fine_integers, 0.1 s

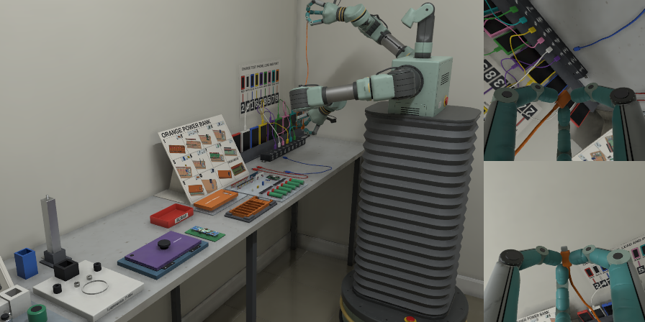R 544 -33 705, 100 0 7, 6 -50 -87, 11, tips 0 -13 132, 13 8 133, -12 3 131. L 537 -23 184, 74 -19 -65, -62 21 -76, 21, tips 0 18 133, 16 -9 133, -16 -10 133. Base. Camera -401 1960 679, 52 -80 -29, -84 -54 0
54430,-3281,70499,-15210,8770,-16206,1072,0,-1256,13240,1308,803,13288,-1175,315,13139,53707,-2255,18418,-14588,19748,-8795,2088,0,1836,13251,1592,-935,13285,-1579,-963,13293,0,0,0

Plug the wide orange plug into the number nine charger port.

54430,-3270,70503,-15222,8762,-16210,0,0,-654,12838,117,84,12553,-177,125,12584,53972,-2286,18375,-14588,19749,-8791,2063,0,1830,13223,1598,-968,13289,-1559,-964,13295,-3,-1,-3
